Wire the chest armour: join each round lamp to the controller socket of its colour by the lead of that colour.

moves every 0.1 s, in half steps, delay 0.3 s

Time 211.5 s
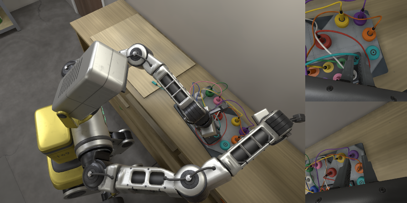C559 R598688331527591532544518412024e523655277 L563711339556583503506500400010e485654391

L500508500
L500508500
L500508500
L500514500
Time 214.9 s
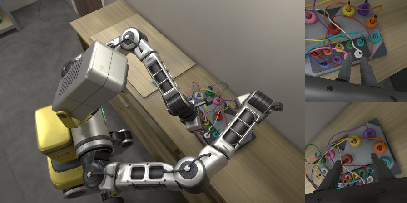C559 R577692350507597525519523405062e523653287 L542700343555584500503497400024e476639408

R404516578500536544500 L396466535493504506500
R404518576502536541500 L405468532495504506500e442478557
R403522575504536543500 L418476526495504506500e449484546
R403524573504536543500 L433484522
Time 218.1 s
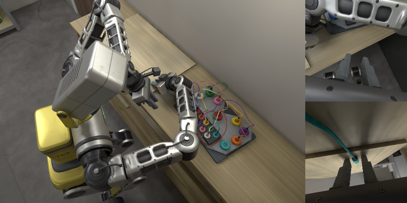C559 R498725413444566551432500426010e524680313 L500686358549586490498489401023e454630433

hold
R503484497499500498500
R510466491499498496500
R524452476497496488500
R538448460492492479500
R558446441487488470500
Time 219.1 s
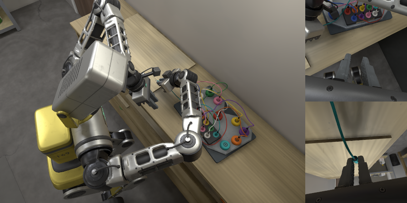C559 R508712402454578542438506422010e525664306 L500686358549586490498489401023e454630433

R581462407481484456500e486446454
R583464407481484456500e484452453
R582470405480486454500e483458449
R580472403480486452500e482462445
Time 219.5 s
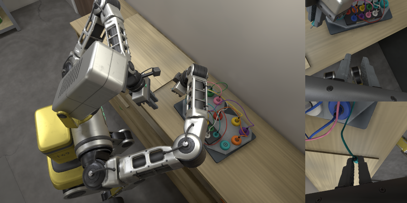C559 R525703383479594526451513414010e522651297 L500686358549587490498489401023e454630433

R579474401478486452500e481468443
R581482401478488452500e483476442
R583488398478488452500e482484439
R581498399478488452500e484492438
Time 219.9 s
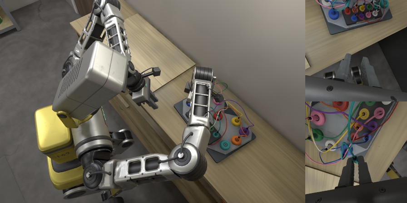C559 R543696363510599512466515407010e518643285 L500686358549586490498489401023e454630433

R578510404478488454500e486502439
R569530417479490458500e494510450
R557546431480492462500
R537558456486494473500
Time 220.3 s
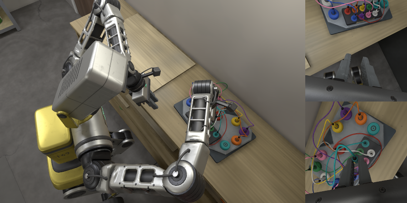C559 R560694341544590498479509403010e515642271 L500686358549586490498489401023e454630433

R520558477491496484500
R510546491
R503530497
R499516498
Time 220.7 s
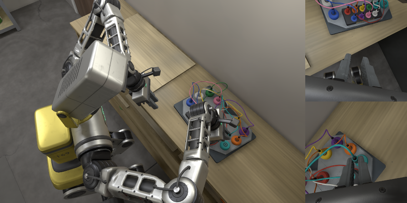C559 R571704329564576491486501401010e516646266 L500686358549586490498489401023e454630433

hold
hold
hold
hold
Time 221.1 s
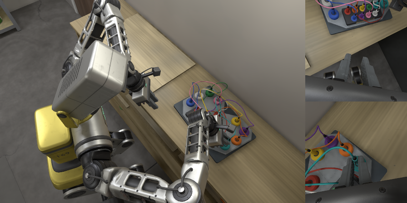C559 R571710328565575491486500401010e517648266 L500686358549586490498489401023e454630433

R501504502
R501510502
R501512502
R500512500
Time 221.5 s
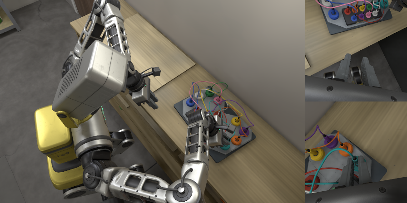C559 R571710328565575491486500401010e517648266 L500686358549586490498489401023e454630433

R500510500e505514496
R500508500e507518494
R502506499
R500506500
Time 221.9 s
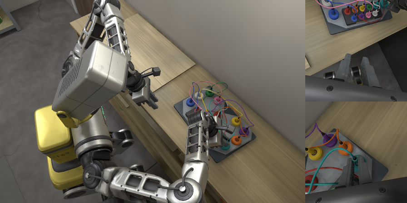C559 R572713328565575491486500401010e518650266 L500686358549586490498489401023e454630433

R500512500
R500520500
R500528500
R500538500
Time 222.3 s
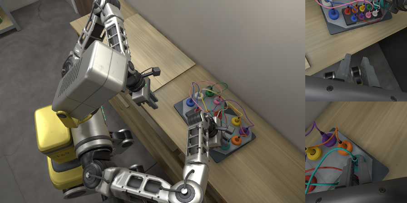C559 R572713328566575491486500401010e519652266 L500686358549586490498489401023e454630433

R502534499
R500536500
R502534499
hold
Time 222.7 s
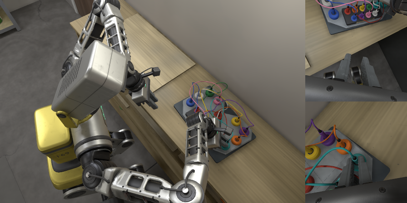C559 R571716328567574491486500401011e519653266 L499686358549586490498490401023e454630433

hold
R502514499
R502502499
R500498500
hold
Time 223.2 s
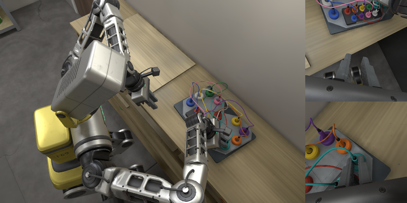C559 R571717328567573491486500401011e520653266 L499686358549586490498490401023e454630433

hold
hold
R500498500500500500510
R500498500500500500508
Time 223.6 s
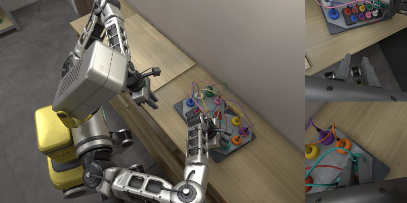C559 R572717328565575491486500401010e519653266 L500686358549587490498489401023e454630433

R498498501
R490490501
R480476504
R472458504499500498500e486474496
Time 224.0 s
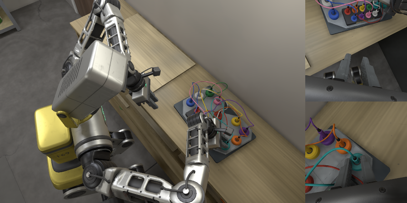C559 R571716328565575491486500401018e519653266 L500686358549586490498489401023e454630433

R468442503499500496500e482466495
R481420499497500490500e479464494
R501404496498500486526e477464492
R515404494496502487500e477468494
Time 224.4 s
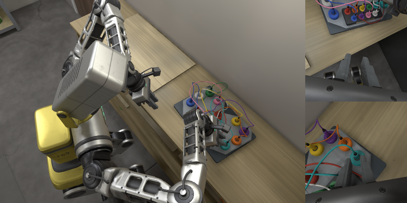C559 R566708329566574491486500401018e517648265 L500686358549587490498489401023e454630433

R519410494496502487500e480472497
R519424494497500488500e485478498
R515438494498500492500e487482498
R509456495
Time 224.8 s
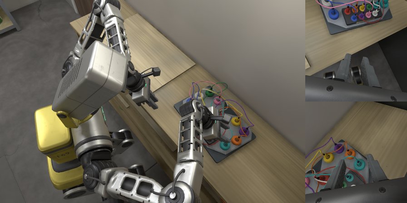C559 R568688327573567489486499401044e512642264 L500686358549587490498489401023e454630433

R504472499499500496500
R502488499499500498500
hold
R500500500
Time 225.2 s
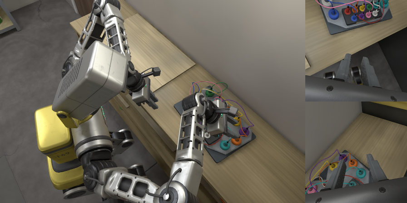C559 R570677327576564488486498401044e510639263 L500686358549586490498489401023e454630433

hold
hold
hold
hold
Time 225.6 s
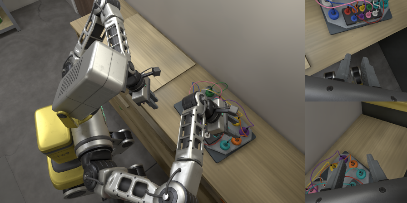C559 R570677327576564488485498401044e510639263 L500686358549586490498489401023e454630433

hold
hold
hold
hold
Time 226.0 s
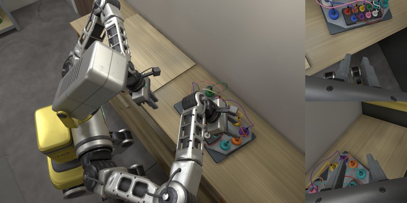C559 R570677327576564488485498401044e510639263 L500686358549586490498489401023e454630433

hold
hold
hold
hold
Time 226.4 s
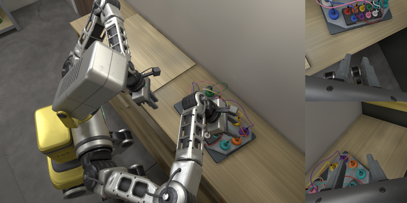C559 R570677327576564488485498401044e510639263 L500686358549586490498489401023e454630433

done
